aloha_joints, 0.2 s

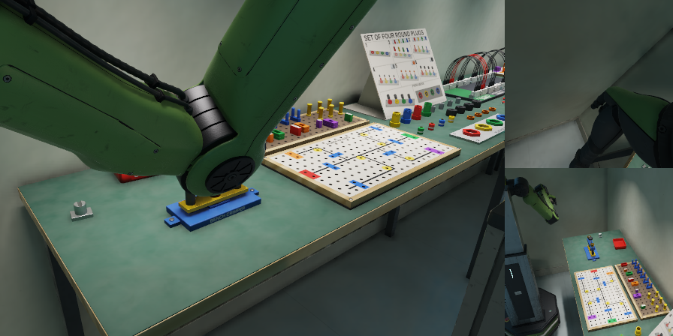R joints 11 29 120 -107 51, 472 -349 981, 0 0 -100, 64 -77 0, 72, tips 15 -12 123, 15 105 124, 6 44 74, -10 40 66. Torso joints 772. Base. Camera 367 -16 1174, -58 -69 -42, -77 64 2
[0.194, 0.498, 2.088, -1.863, 0.890, 0.75, 0.015, -0.012, 0.123, 0.015, 0.105, 0.124, 0.006, 0.044, 0.074, -0.010, 0.040, 0.066, 0.772, 0.000, 0.000, 0.000]

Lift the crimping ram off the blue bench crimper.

[0.193, 0.497, 2.089, -1.863, 0.890, 0.74, 0.015, -0.012, 0.123, 0.016, 0.106, 0.124, 0.006, 0.044, 0.074, -0.010, 0.040, 0.067, 0.772, 0.000, 0.000, -0.092]
